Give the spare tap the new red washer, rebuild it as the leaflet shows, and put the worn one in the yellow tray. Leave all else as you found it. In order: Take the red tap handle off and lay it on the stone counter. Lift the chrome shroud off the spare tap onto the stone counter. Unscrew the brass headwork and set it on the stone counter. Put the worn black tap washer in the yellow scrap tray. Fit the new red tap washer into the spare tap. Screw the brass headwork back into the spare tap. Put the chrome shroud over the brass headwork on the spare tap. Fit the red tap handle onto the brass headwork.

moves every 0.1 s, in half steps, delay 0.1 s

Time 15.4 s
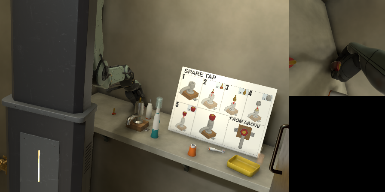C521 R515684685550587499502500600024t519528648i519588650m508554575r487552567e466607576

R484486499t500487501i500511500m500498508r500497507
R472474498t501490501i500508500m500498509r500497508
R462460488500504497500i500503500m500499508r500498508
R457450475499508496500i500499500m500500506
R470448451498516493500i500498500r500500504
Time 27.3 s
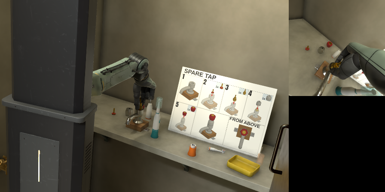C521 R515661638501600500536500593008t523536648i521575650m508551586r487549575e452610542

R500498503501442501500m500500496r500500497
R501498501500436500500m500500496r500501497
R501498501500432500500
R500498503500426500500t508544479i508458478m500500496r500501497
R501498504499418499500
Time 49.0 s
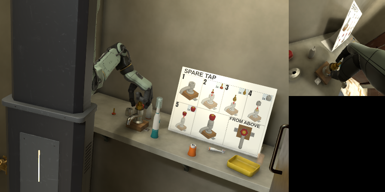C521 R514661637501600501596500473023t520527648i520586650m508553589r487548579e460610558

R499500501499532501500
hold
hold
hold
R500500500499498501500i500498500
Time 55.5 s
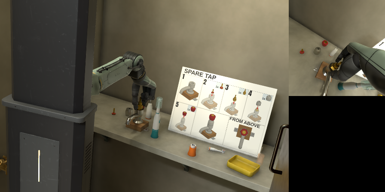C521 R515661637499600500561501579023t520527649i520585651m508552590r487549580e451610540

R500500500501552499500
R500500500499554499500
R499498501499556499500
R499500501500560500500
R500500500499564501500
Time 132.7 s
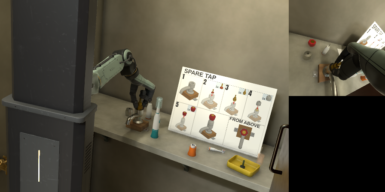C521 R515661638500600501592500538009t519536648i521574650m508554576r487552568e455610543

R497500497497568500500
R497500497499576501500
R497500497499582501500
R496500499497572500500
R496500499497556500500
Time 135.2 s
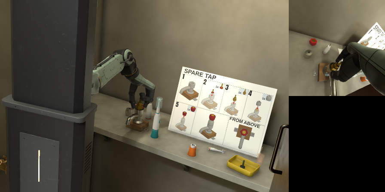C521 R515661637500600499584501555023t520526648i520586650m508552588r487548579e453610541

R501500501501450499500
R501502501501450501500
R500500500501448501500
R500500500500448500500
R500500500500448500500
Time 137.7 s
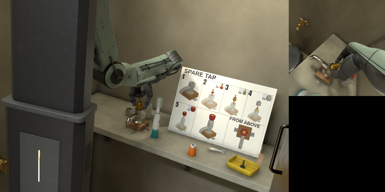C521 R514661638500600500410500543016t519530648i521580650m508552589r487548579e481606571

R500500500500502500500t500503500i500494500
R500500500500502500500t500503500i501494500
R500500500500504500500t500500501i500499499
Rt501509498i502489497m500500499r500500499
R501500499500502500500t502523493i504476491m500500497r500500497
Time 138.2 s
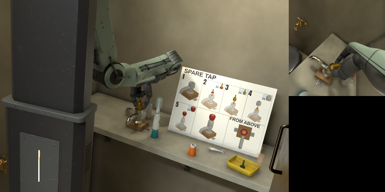C521 R514661638500600500411500546012t519532649i521575650m508552589r487548579e481606571

R501500499500516500500t504536486i507465484m500499496r500500496
R501500499500536500500t504535486i507464483m500500496
R501500499500560500500t504536486i507463483m500500496r500500497
R501500499500580500500t505535486m500500496r500500497
R501500499501586499500m500500496r500500497
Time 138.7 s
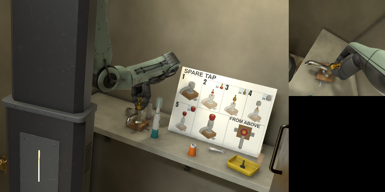C521 R514661638500600499432500573008t518535648i521573650m508552584r487548575e476608565

R501500499501586499500m500500496r500501497
R500500497501582499500m500500496r500501497
R500500497500574497500
R500500497500568497500m500501497r500501497
R500500497501562499500
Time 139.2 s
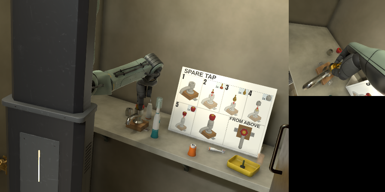C521 R515661638500600500501500600008t518535648i522573650m509552578r487549570e458611550

R500500497500556500500
R500500497499554499500t507535486m500501499r499502499
R499500496499552499500
R497500497499552499500
R497500497499552499500
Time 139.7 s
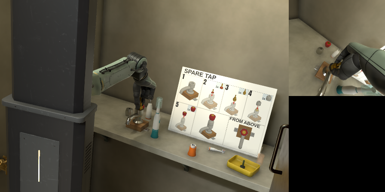C521 R515661638500600500555500583009t519535648i522573650m509554576r486552568e451610541

R497500497499550499500
R497500497500552500500
R497500497500554500500
R497500497497554500500
R497500497497556500500
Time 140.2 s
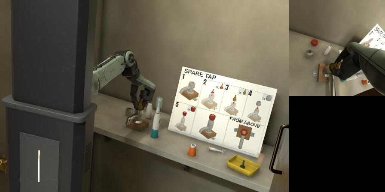C521 R515661638500600501586500551009t519536648i522573650m509554576r486552568e453610540

R497500497497562500500
R497500497499566501500
R496500499499572501500
R496500499497578500500
R496500499497576500500
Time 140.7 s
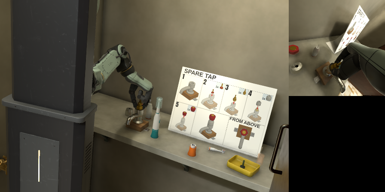C521 R515661637500600501600500490009t520535648i522573650m509554576r486552568e458611551

R496500499497562503500
R497500500497542503500
R497500500499520501500
R497500500499506501500
hold
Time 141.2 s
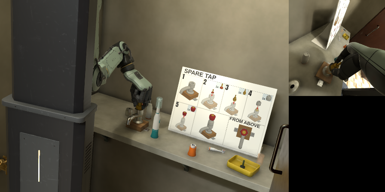C521 R515661637501600501587500451009t520535648i522573650m509554576r486552568e462609565

R497500500
Rt503520494i503479492
R497500500499498501500t500502500i500498500
R497500500500496500500t500499500i500501500
hold
R499500499500496503500t500500499i500500499
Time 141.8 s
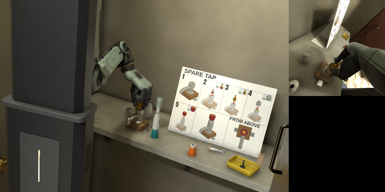C521 R515661637500600500588500452012t520534649i521575651m509554576r486552568e462609565

R499500499t500499500
R499500499500488500500t500495500i500503500
R500500500500470500500t500493500i499508499m500499506r500498505
R500500500500450500500t500493500i498511499m500499507r500499506
R500500500501430499500t500497500i498506499m500500507r501499506
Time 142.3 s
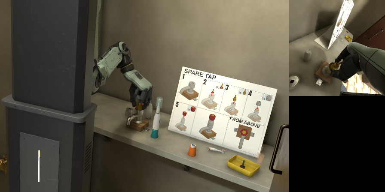C521 R514661637499600500593501463018t520529648i521580650m509554577r486551569e461610562

R501500501501422499500i499502500m499500507r501499506
R503498500501426499500m499500506r500499505
R503498500503430500500m500499504r500498505
R500500500503434500500i500499500m500500502
R500500500501442499500m500500502
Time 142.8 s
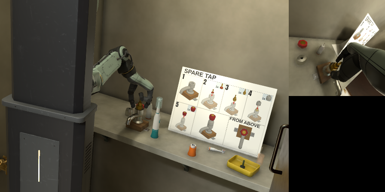C521 R515661637499600499596501529024t519526648i520586650m508552588r486549578e456610545

R500500500501446499500t500501500
R501500501503448500500
R501500501503450500500
R501498501501450501500
R501500501500450500500
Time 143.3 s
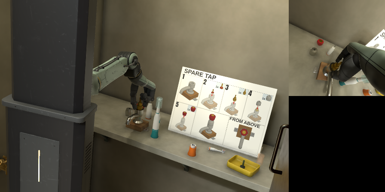C521 R515661637500600500568500573023t520527648i520586650m508552589r487548580e452610540

R501500501500450500500
R500500500500448500500
R500500500500446500500
R500500500500446500500
R499500501500442500500
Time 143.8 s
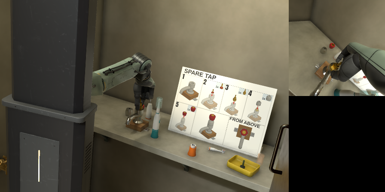C521 R515661638501600500525500597023t520527648i520586650m508552589r487548580e453610545

R499500501499436501500
R499500501499430501500
R500500500499422501500
R500500500499416501500
R499500501499410501500
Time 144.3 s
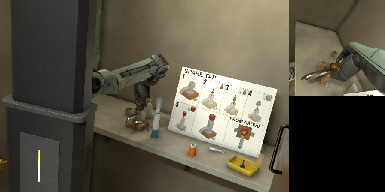C521 R514661638501600500462500593023t520527648i520586650m508552589r487548580e465610556

R499500501499410501500
R499500501499426501500
R500500500499446501500
R499498499497472500500
hold
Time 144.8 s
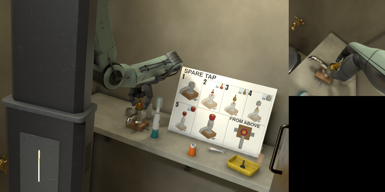C521 R514661638500600501410499544023t520527648i520586650m508552589r487548580e481606571

hold
R500500500500500500500
hold
hold
hold
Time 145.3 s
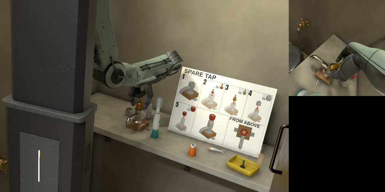C521 R514661638500600500409500541023t520527648i520586650m508552589r487548580e481605572

R500500500500502500500t500504500i500496500
R500500500500504500500
Ri500496500
R500502500500502500500t500503500i501496500
R500502500500502500500i501496500
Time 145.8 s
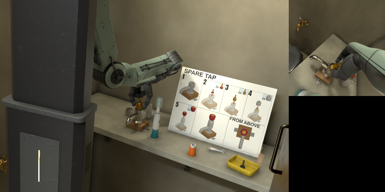C521 R514661638500600500410500543017t520531648i520583650m508552589r487548580e481606571

R499500499500504500500t500503500i501496500
Rt500503500i500496500
R500500500500502500500t500498500i500496500
R500500500500506500500t500498500i500496500
R500500500500522500500i500496500
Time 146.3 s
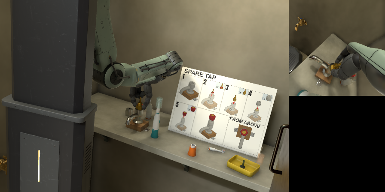C521 R514661638500600500411500545013t519532649i521577650m508552590r487548580e481606571

R500500500500542500500i500498500
R501500499500566500500t501514497i502488496m500500498r500501498
R503500500501584499500t502527492i504475490m500499496r500500496
R501500499501588499500t504537487i506465484
R501500499501584499500t504535487m500500496r500500496
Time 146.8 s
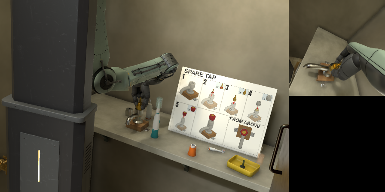C521 R514661638500600500442500581010t519534648i521574650m508552588r487549578e471609561

R501498499501578499500t505535487i507465484m500500496r500500497
R500498497501572499500m500500496r500500497
R500500497501568499500m500500496r500501497
R500500497500562497500m500500496r500501497
R500498497500556497500
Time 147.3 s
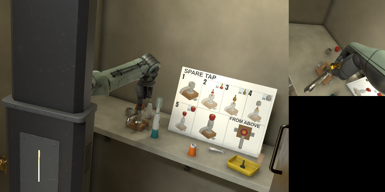C521 R515661638499600500510500599009t519535648i521574650m508552582r487549573e456611548

R500500497501552499500i507464483m500500496r500501497
R500500497500552500500
R500498497499552499500
R500500497499550499500m500502499r500502498
R500500497499550499500
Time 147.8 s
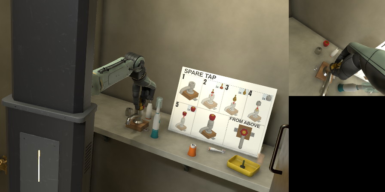C521 R515661638500600500558500581009t520535648i521574650m508552577r487550569e451610541

R499498496499552499500
R497500497500552500500
R497500497500552500500
R497500497499556499500
R497500497497562500500
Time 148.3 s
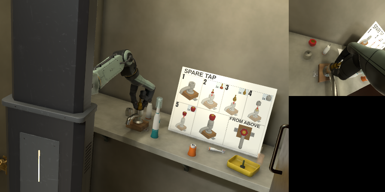C521 R515661638500600501590500545009t520536648i521574650m508554576r487552567e454610541

R497500497499566501500
R497500497499572501500
R497500497497580500500
R496500499496574501500
R497498500496560501500
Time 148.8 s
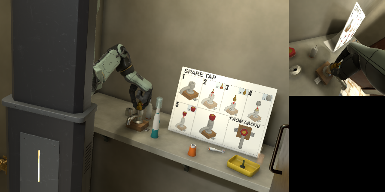C521 R515661637500600501598500480009t521536648i521574650m508554576r487552567e460610556

R499498499499538501500
hold
R497498497499502501500t502531489i506467486m500500499
Rt501525491i505472489
R500500500500500500500t501530489i506468486
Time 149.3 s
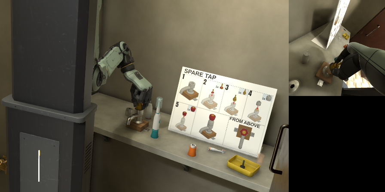C521 R515661637500600500587500451010t521535648i521574650m508554576r487552567e462609565

Rt501531488i504467485
hold
Rt504531488
hold
Rt503518495i502481493
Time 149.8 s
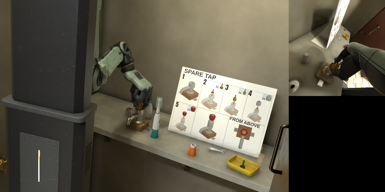C521 R515661637500600500587500451010t519535648i523574650m508554575r487552567e462609566

R497500497500498500500t500502500i500498500
Rt500499500i500501500
R497500500499496501500
Rt500500499i500500499
R499500499500498500500t500499500
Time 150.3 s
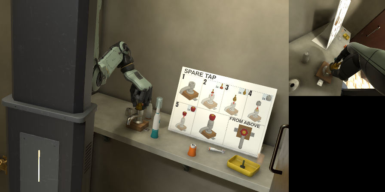C521 R514661637500600500588500453013t519533648i523577650m508554575r487552567e462609565

R499500499500490500500t499495500i499503500
R500498500500472500500t500493500i498508499m500499506r500498505
R500498500500452500500i497510499m500497509r500496508
R501500499500432500500i498506500m500499510r500497509
R503500500503424500500t501500501m500500507r500499507
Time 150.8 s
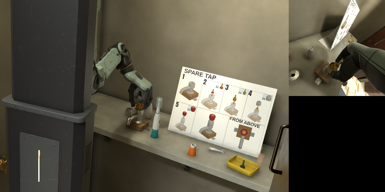C521 R514661637499600499598500479023t519527648i520585649m508552582r487549573e461610559

R501498501503424500500i500499501m500501505
R501498501501428499500r500500503
R501500501501436499500i500499500m500500502
R501500501503442500500
R500498500503444500500
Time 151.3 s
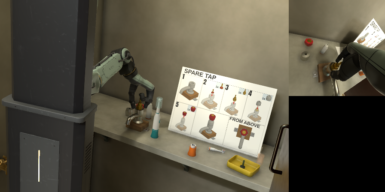C521 R515661637500600498590501544023t520527649i520586650m508552589r487548579e455610543

R500498500503446500500m499500501
R501500501503450500500
R501500501503450500500
R501500501500450500500
R500500500500450500500
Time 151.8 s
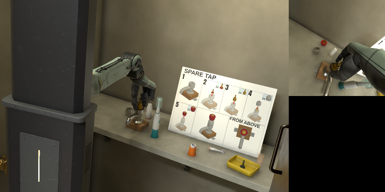C521 R515661638500600500557500582023t520527649i520586650m507552589r487548580e451610540

R500500500500450500500
R500500500500448500500
R500500500500444500500m501501500
R500500503500442500500
R500500503499444501500
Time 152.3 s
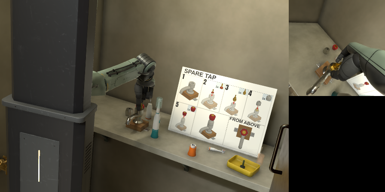C521 R515661638501600500511500599023t520527649i520586650m508552589r487548580e454610546

R500500500499450501500m500500501
R500500500500466500500
R500500500
hold
hold
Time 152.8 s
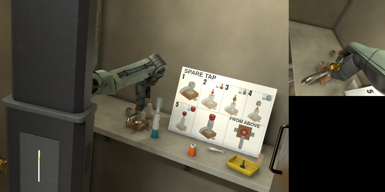C521 R515661638501600500479500598023t520527649i520586650m508553590r487548580e461611553

Rt500501500i500499500m500500499
Rt500505500i500495500
R500500500500502500500t500506500i500494500
R500500500500504500500t500506500i501494500
Rt500505500i501494500
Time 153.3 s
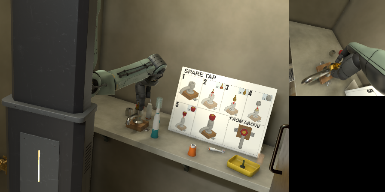C521 R515661638500600500480500598016t520532649i520581650m508553589r487548580e461611553

R500500500500502500500t500505500i501494500
R500500500500502500500t500500499i500494500
R500500500500504500500t500503499i500498499
Rt501520494i502483494m500500498r500500498
R500500500500502500500t504537487i506468486m500499496r500500496
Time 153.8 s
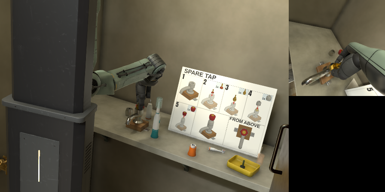C521 R515661638500600500483500599011t520534649i521576650m508553589r487548580e460611552

R500500500500506500500t506547478i509457477
R500498500500520500500m500500496r500500496
R500498500500534500500m500500496r500500497
R500498500500548500500m500500496r500500497
R500498500501556499500m500500496r500501497
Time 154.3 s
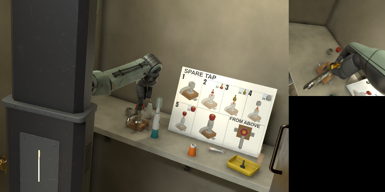C521 R515661638500600499502501600008t519537648i521575650m508553583r487548574e458611550

R500498500501558499500
R500498500501554499500i509457477m500500496r500501497
R500498500499552499500
R500498500499550499500m500500497r500501497
R500498500500550500500
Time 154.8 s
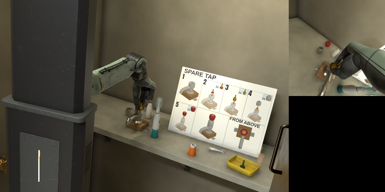C521 R515661638500600499552501585007t519537648i521575650m509552578r487550570e451610542

R501498499500550500500m500501498r500501498
R501498499500548500500
R501498499500546500500
R500498497500542500500t507544479i509457478m500501500r500501500
R500498497499540499500t506538484i507463483m500501499r500501499
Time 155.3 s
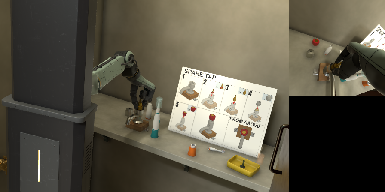C521 R515661638500600500584500554008t518537648i521575650m509554576r487551567e453610540

R500498497499538499500t507538484
R500498497499536501500t509542480i508459479
R501498496499536501500t511545479i509457477r500500501
R501498496499538501500m500500501
R500498494499538501500
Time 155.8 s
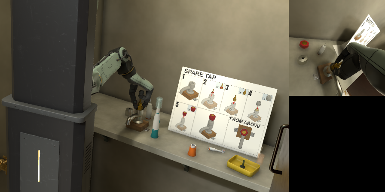C521 R514661638500600501598500522008t515537648i522575650m509554575r487552567e456610545

R500498494499538501500
R500498494497536500500
R500498494497526500500t515545479
R500498492499518501500
R500498492499514501500
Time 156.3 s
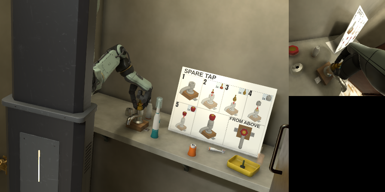C521 R515662638501600501600499494008t512538648i522574650m509554576r486552567e459611552

R500498497500496500500t519545479i508458478
hold
hold
Rt520545478
hold
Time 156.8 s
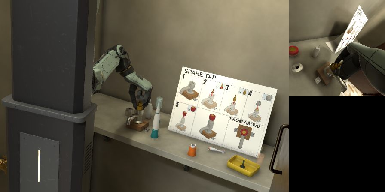C521 R515662638501600501600499495008t512538648i522574650m509554576r486552567e459611552

Rt513529490i504473489
R500498497499500501500t502505499i500495499
Rt500499500i500501500
R500500497500500500500
R500500497500498500500t501500500i499501500
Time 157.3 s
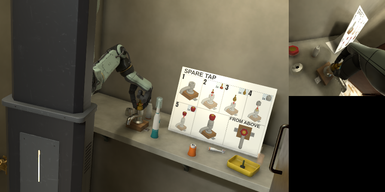C521 R515661638501600501600499496011t511535648i522576650m509554576r486552567e459611552

hold
R499500499500498500500t500497499i499503499
R500500500500496500500t504492499i499508499m500499506r500498505
R499492501t506489500i498513499m500499507r500497508
R499472501500498500500t506489501i498514500m499500507r500497508
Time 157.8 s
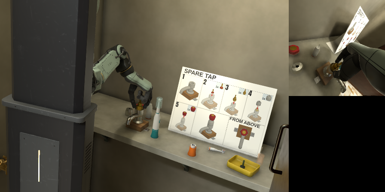C521 R515661638501600501600499498019t514530647i521582649m509554579r487550570e458611551

R496462504497494497500t504491501i499511500m499500507r500499506
R493474513493482493500t502492501i500508501m500499506r500500504
R490492519490472490500i500504500m500499505r500500503
R488504521490468487500i500500501
R486510520490466487500i500499500
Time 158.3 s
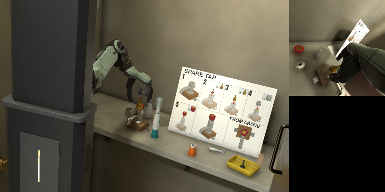C521 R513656641509600495598492517039t519517649i519597650m508553589r487548579e458611551

R486512520490466487500
R486514520491466489500
R486514520491466489500
R486514520490466487500
R486514520490466487500
